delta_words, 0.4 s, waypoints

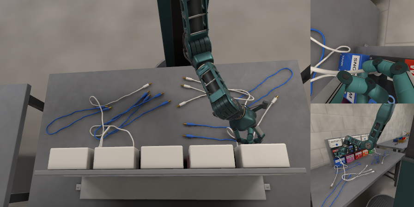R 278 880 142, 47 66 -58, -32 -49 -81, 16, tips 0 29 106, 8 5 145, -8 5 145. Base. Camera 1799, -11 94 32, 99 11 0

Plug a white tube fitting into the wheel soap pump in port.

R left 2 up 2 away 5 cw 1 open 6t500500500i479488484m521488484 B501500499
